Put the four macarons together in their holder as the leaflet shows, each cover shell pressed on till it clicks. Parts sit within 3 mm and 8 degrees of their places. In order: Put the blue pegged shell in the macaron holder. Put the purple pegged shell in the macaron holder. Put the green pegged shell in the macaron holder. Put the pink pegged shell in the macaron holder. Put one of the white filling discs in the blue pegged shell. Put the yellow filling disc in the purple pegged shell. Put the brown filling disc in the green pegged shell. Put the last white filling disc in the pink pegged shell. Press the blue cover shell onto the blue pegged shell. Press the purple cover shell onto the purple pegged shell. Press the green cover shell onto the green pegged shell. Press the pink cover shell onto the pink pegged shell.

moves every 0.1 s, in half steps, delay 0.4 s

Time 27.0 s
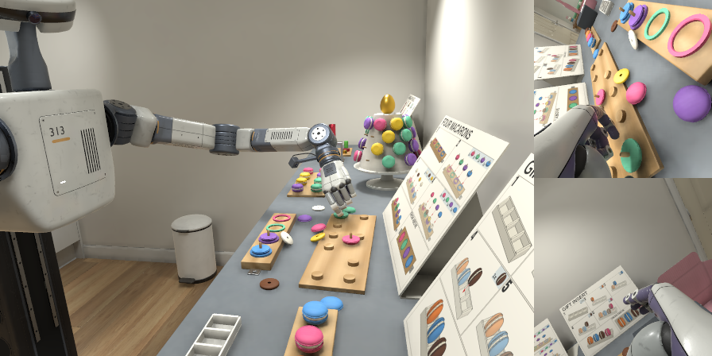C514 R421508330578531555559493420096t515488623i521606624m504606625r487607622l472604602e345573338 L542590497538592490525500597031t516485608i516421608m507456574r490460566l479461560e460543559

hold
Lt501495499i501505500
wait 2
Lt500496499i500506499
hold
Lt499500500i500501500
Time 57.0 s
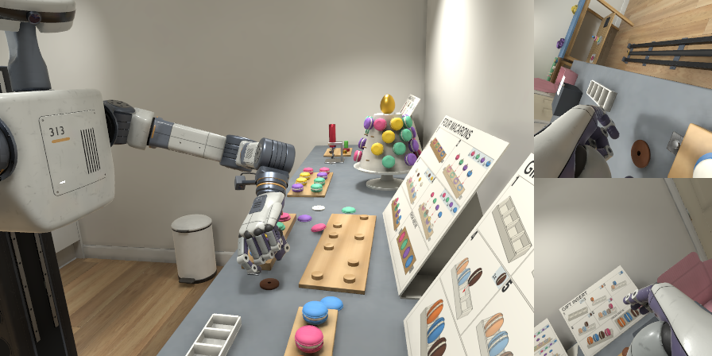C514 R421508330578531555559493420096t515488623i521606624m504606625r487607622l472604602e345573338 L493586419528594480561499579031t516485608i516421608m507456574r490460566l478461559e474549523

L500502500
L500514500
L500526500
L499534497
L499532497
L500526500
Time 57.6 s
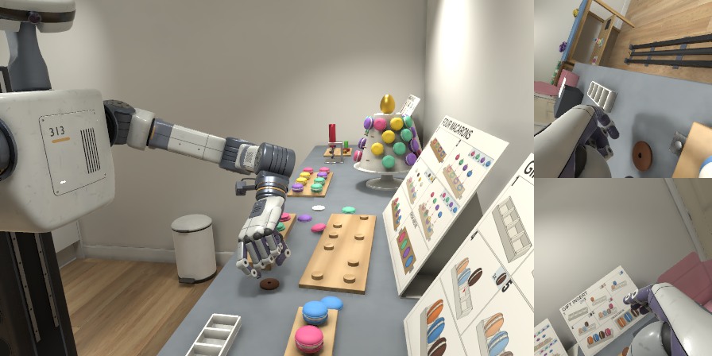C514 R421508330578531555559493420096t515488623i521606624m504606625r487607622l472604602e345573338 L493587417529593477562500578031t516485608i516421608m507456574r490460566l478461559e473550522

L502518501
L499512502
hold
L500506500
Lt501500500
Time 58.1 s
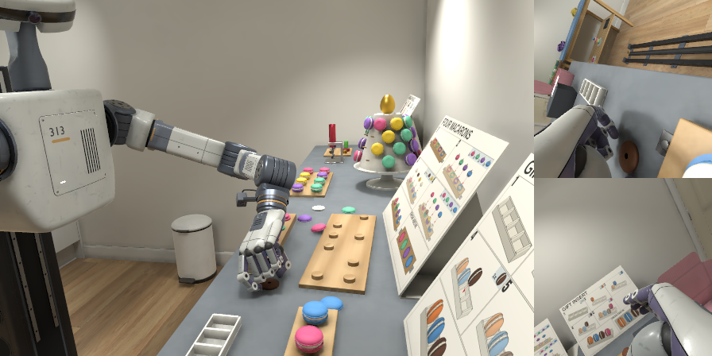C514 R421508330578531555559493420096t515488623i521606624m504606625r487607622l472604602e345573338 L493594417529593477562500578031t516485608i516421608m507456574r490460566l478461559e472554522

hold
Lt502495499i501505500
Lt501495499
Li501505500
Lt500496500i500505500
hold
Li501505500
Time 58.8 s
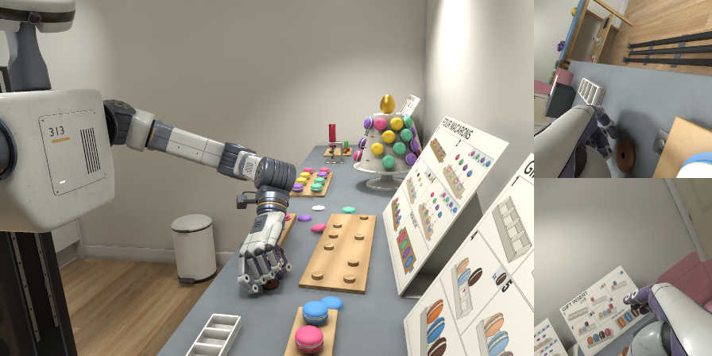C514 R421508330578531555559493420096t515488623i521606624m504606625r487607622l472604602e345574338 L493595417529593477562500578030t516484607i516422608m507456574r490460566l478461559e472554522

Li501505501
Lt501499500
Lt500502500i500501500
Lt500499499i500502499m500500499r500500498l501500499
L501502503m500500497r500500497l501500497
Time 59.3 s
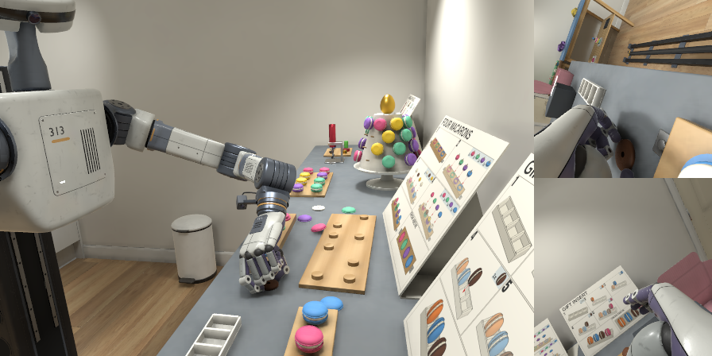C514 R421508330578531555559493420096t515488623i521606624m504606625r487607622l472604602e345573338 L493595417529593476562501578020t516478607i517428607m507456574r490460566l478461559e472554522

L501492503501500498500t500496499i500504499r500500497
L500476504501498498500m500500497r500500497l500500498
L502456510i501505499m500500497l500499498e509472513
L503442528500498500500i501504499m500500497r500500497l500499498
L502436552500498500500t500498499m500500497r500499498l500499498
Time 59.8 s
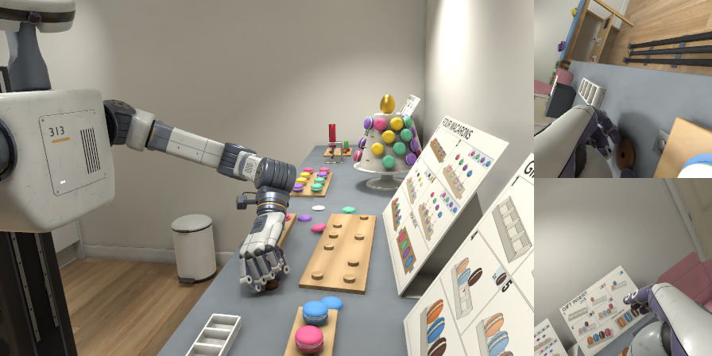C514 R421508330578531555559493420096t515488623i521606624m504606625r487607622l472604602e345573338 L493595417529593476562500578019t516478606i517430607m507456573r490460564l479461558e472554522

L503444574
L505452588499498502500i500504499r500499499
L506464596501498503500t500497499m500500499r500499499
L507474598502496501500i501505499m500499498r500499498l500500499
L507482598t501496499i501506498m500499498r500499498l500499498
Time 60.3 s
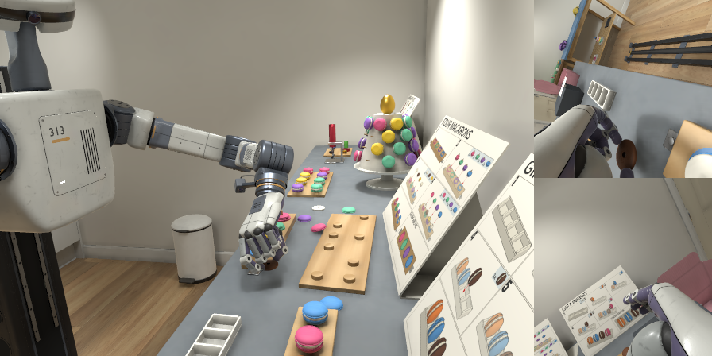C514 R421508330578531555559493420096t515488623i521606624m504606625r487607622l472604602e345573338 L493586420530593477561500579019t516477607i517431608m507456568r490460560l479460555e473549527

L507488598500498500500t501495498i501507497m500499498r500499498
L506492600499498502500t500496498i500506497m500500498r500499498e458482580
L507498603i501505498e456478576
L506502600502498501500t500497499
L506506596502498501500t500498499i501504499m500500502r500500501l501501501
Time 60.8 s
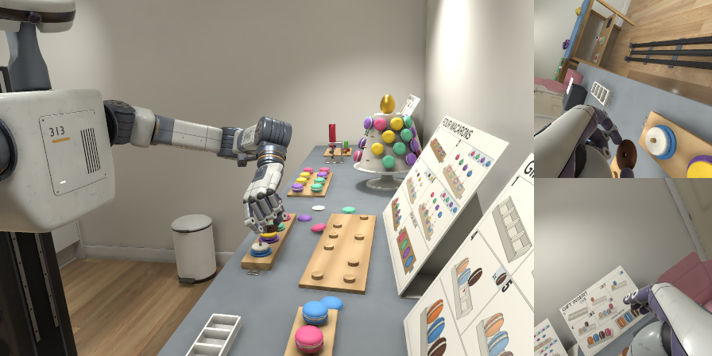C514 R421508330578531555559493420096t515488623i521606624m504606625r487607622l472604602e345573338 L495576445530593478559500581019t517477607i517431608m507455565r490458558l478459553e467545547

L506510582500496500500r500501502
L504518566m500501502l501501502
L503516541m500501502
L502510519
hold
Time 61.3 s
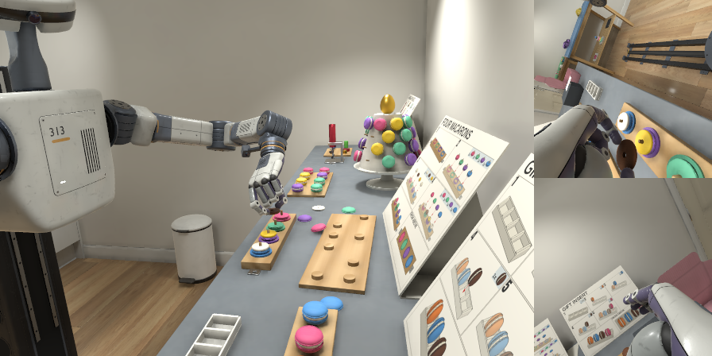C514 R421508330578531555559493420096t515488623i521606624m504606625r487607622l472604602e345573338 L496575467530593478558500581019t517477607i517431608m507455563r490457556l478458552e456541565

hold
L500500500
L500502500
L500510500501500503500
L503518499502500505500
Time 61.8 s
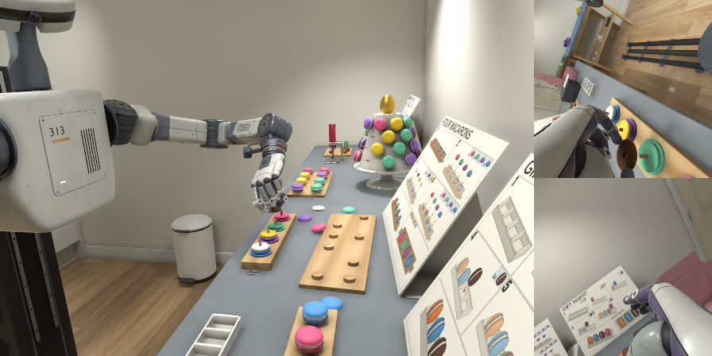C514 R421508330578531555559493420096t515488623i521606624m504606625r487607622l472604602e345573338 L497578478531593478557500582018t517477607i517431608m507456567r490458559l479460554e451540571

L503524499501500507500
L503524499501500507500
L501520498
L500516500
L500514500
L500516500
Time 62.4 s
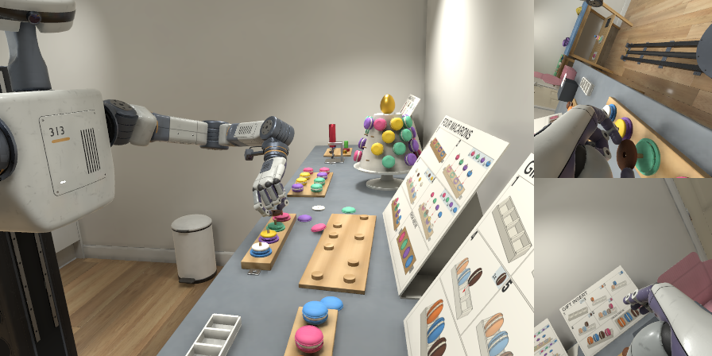C514 R421508330578531555559493420096t515488623i521606624m504606625r487607622l472604602e345573338 L498581478528594479557501582018t517477607i517431608m507456567r490458559l479460554e451541570

L500514500
L500512500
L500508500
L500504500
hold
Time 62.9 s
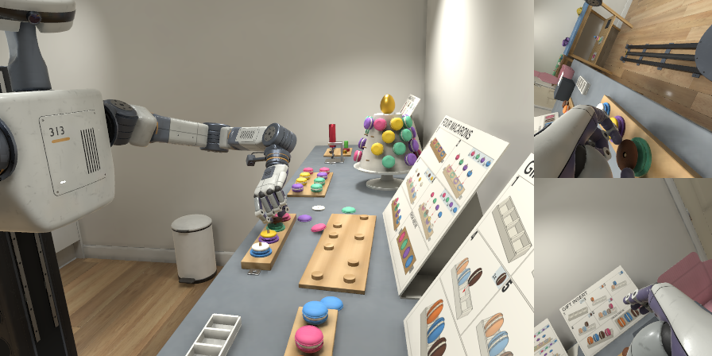C514 R421508330578531555559493420096t515488623i521606624m504606625r487607622l472604602e345573338 L498585478526594480557502582018t517477607i517431608m507456567r490458559l479460554e451543569

hold
L500498500t500499499i500502499
Lt499500500i500501500
L500498500t500502500i500498500
Lt500504500i500497500
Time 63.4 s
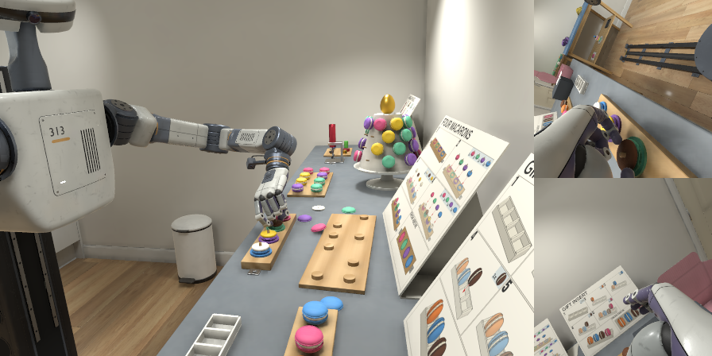C514 R421508330578531555559493420096t515488623i521606624m504606625r487607622l472604602e345573338 L498587478526594480557502582018t517477607i517431608m507456567r490458559l479460554e451543569

Lt500502500i500496500m500500502r500500501l500500501
Lm500500504r500502503l500500503
Lm500500505r500502504
L500492500t499505501i499494500m500500504r500502503l500500503
L500482500m500500503r500500502
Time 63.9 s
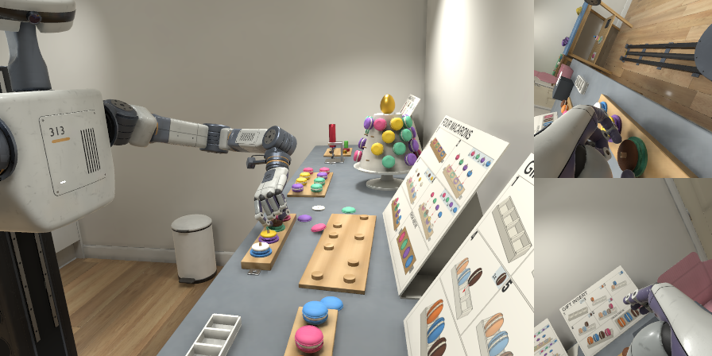C514 R421508330578531555559493420096t515488623i521606624m504606625r487607622l472604602e345573338 L498587478526594480557502582022t517480607i517428608m507456567r490458559l479460554e451543569

L508472511500494500500i499496500r500500502l500500502
L520466529501486498500
L534468549501480498500r500500502l500501501
L545478565499478497500
L552490573499476497500r500499501e477476527
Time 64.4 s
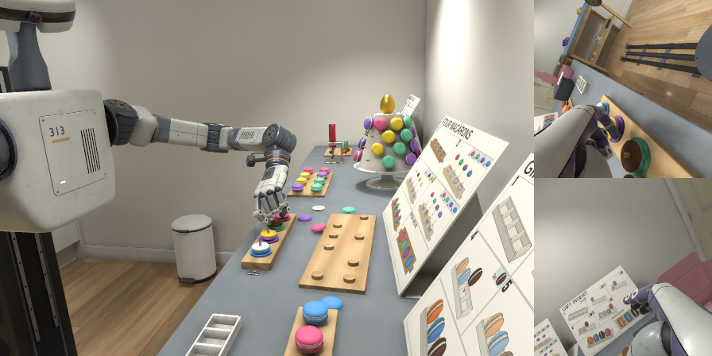C514 R421508330578531555559493420096t515488623i521606624m504606625r487607622l472604602e345573338 L498585478526594480557502582030t516484608i516422608m507456573r490460563l478460558e451543569

L553498575501476498500l501500501
L553504575501476498500
L553506575501476498500
L554510574501476498500
L556514575501476498500
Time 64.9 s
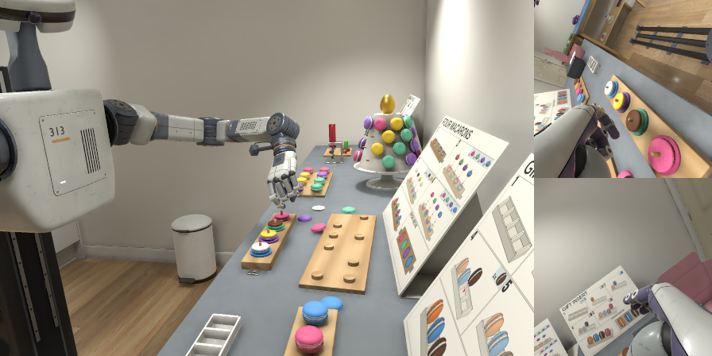C514 R421508330578531555559493420096t515488623i521606624m504606625r487607622l472604602e345573338 L508579492531594485541501591031t516485608i516421608m507456574r490460566l478461559e447538574

L554518574501478498500
L553520575502476496500
L545522565502476496500
L536526550501476498500
L521522530501482498500
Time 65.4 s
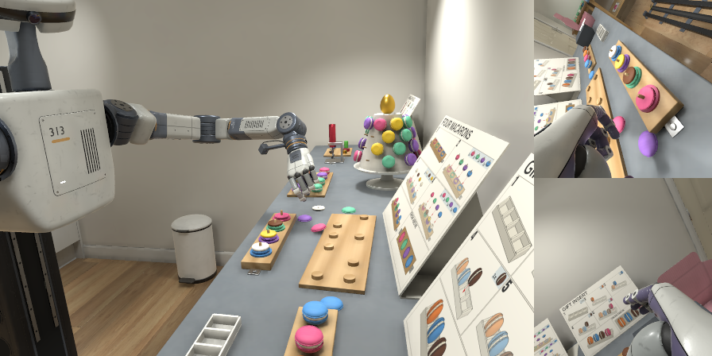C514 R421508330578531555559493420096t515488623i521606624m504606625r487607622l472604602e345573338 L521582510534594492523501597031t516485608i516421608m507456574r490460566l479460560e443536578

L511512514
L501504503501496498500
L500500500
hold
L500502500
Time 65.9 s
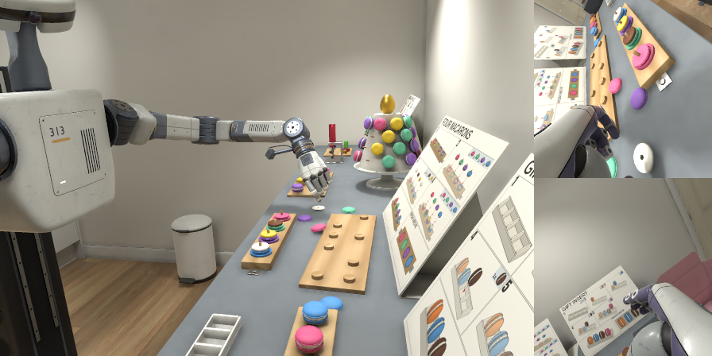C514 R421508330578531555559493420096t515488623i521606624m504606625r487607622l472604602e345573338 L530587523537593498505500600031t516485608i516421608m507456574r490460566l479460560e442537578

L499514497
L499526497
L498534499498500499500e501506498
L500532500e500500500
L499526502e501506498
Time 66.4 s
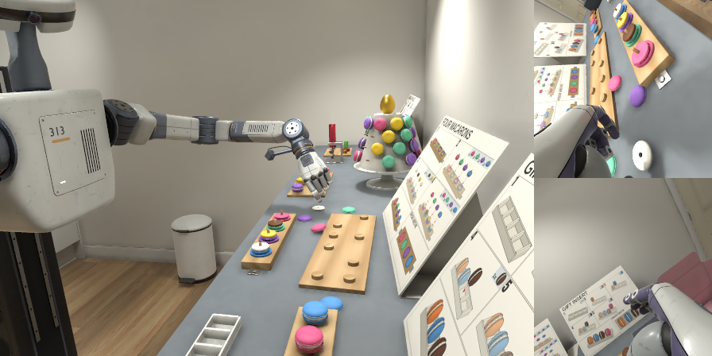C514 R421508330578531555559493420096t515488623i521606624m504606625r487607622l472604602e345573338 L530587524537593499504500600031t516485608i516421608m507456574r490460566l479460560e442537579

L500518500e501506498
L498510499
hold
L500504500
hold
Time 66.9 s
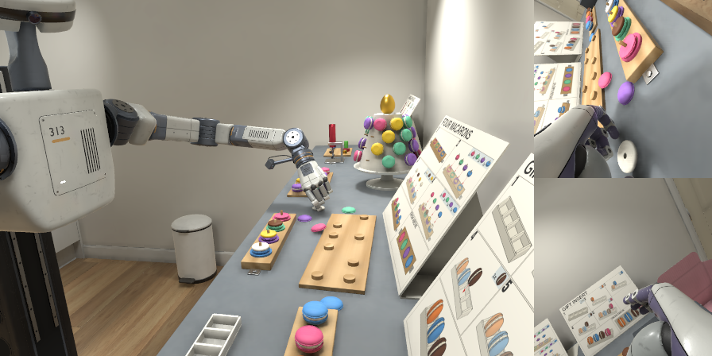C514 R421508330578531555559493420096t515488623i521606624m504606625r487607622l472604602e345573338 L530594523538593498504500600031t516485608i516421608m507456574r490460566l479460560e442538578

hold
Lt501496499i500505500
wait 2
Lt501496500i501505500
Li501505500
Lt501497500i501505500
Li500505500
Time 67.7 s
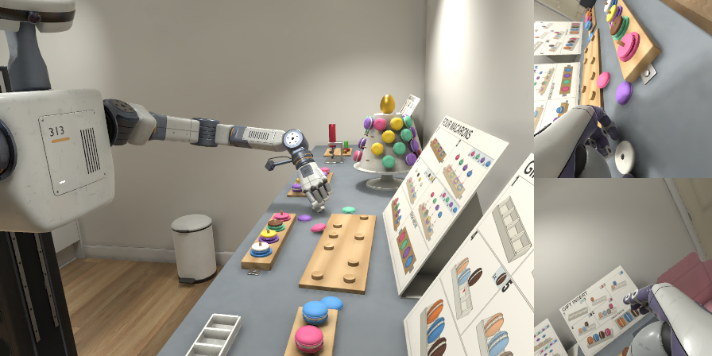C514 R421508330578531555559493420096t515488623i521606624m504606625r487607622l472604602e345573338 L530595523538593498504501600026t516482607i516424608m507456574r490460566l479460560e442539578

Li500505500
Lt499501499i500501499
Lt500498499i501502499m500500498r500500498l500500498
L501498503i500502499m500500497r500500497
L500490500t500496499i500504499m500500497l500500497
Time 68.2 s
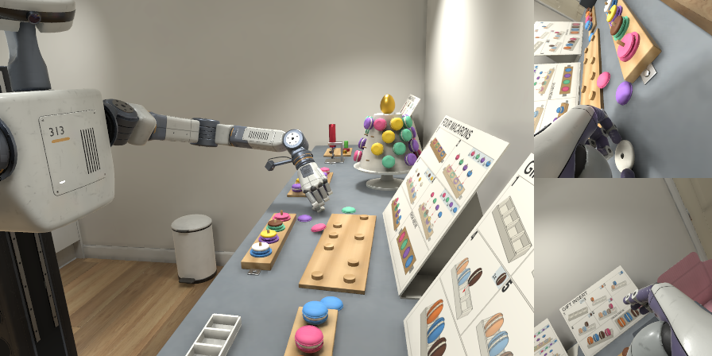C514 R421508330578531555559493420096t515488623i521606624m504606625r487607622l472604602e345573338 L530595523538593498504501600020t517478607i517430608m507456574r490460566l479460560e442539578

L499474497t500497499m500500497r500500497
L494456493500502500500t500496499i501506499m500500497r500500497l500500498
L483440483t500498499i501504499m500500497l500500498
L468434470500502500500r499499498l500499498
L454438457
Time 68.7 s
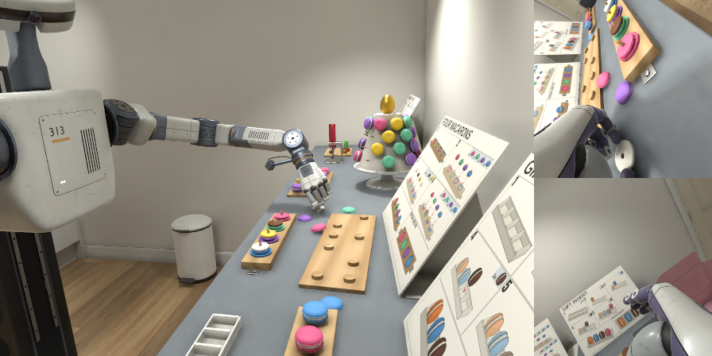C514 R421508330578531555559493420096t515488623i521606624m504606625r487607622l472604602e345573338 L530594523537593498504500600019t517477606i517430607m507456571r491460563l479460557e442538578

L444450445500502500500
L438464438
L434476434
L432486433499502502500
L432498433
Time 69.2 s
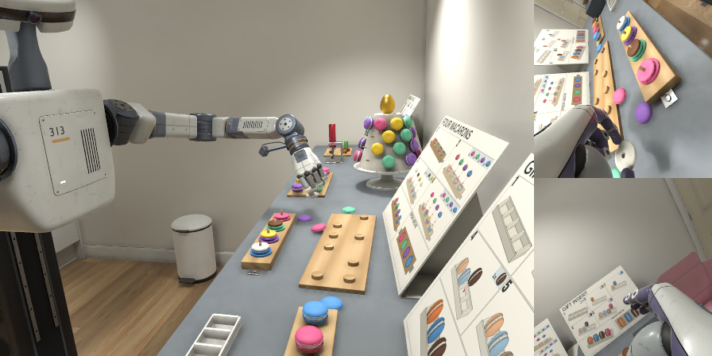C514 R421508330578531555559493420096t515488623i521606624m504606625r487607622l472604602e345573338 L524581518538593498505500600019t517477607i517431608m507456567r490459560l478459554e439534581

L439508441
L455516455500502500500
L471516471
L486510487
L495504496497502501500
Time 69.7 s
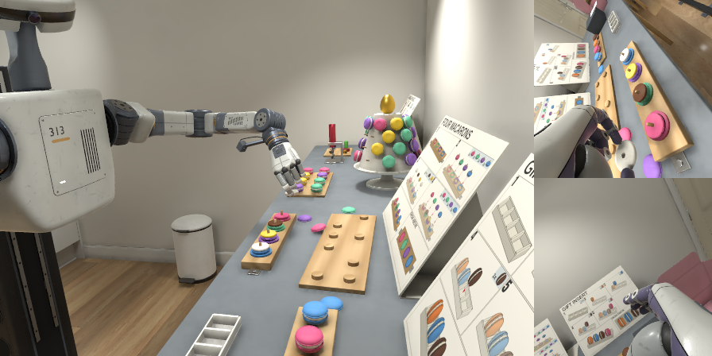C514 R421508330578531555559493420096t515488623i521606624m504606625r487607622l472604602e345573338 L508576502537593498507500600019t517477607i517430608m507456567r490459560l478459554e436531583

L500500500
hold
hold
L502510501499500506500
L504518502499500513500
